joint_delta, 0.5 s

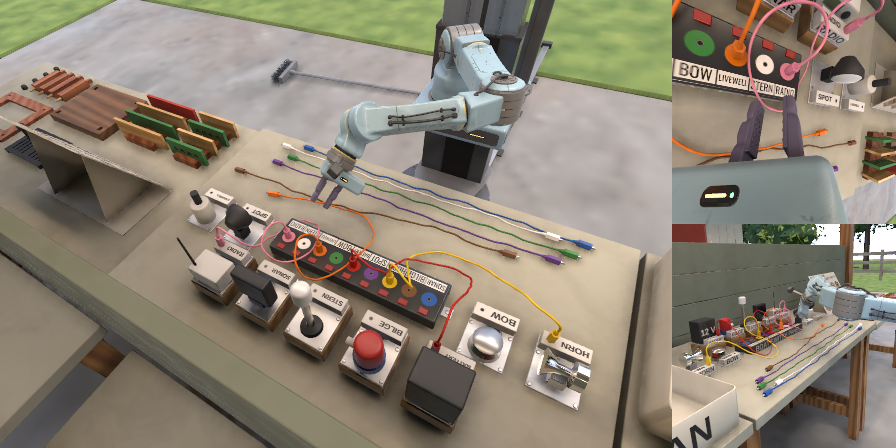R joints -36 80 -92 87 -51 -60 -79, 776 -81 126, 73 -26 -64, 26 -75 60, 24. Torso joints 448. Camera 1246 317 768, -51 -38 -77, -51 86 -9

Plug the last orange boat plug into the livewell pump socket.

R566468467434410353348500
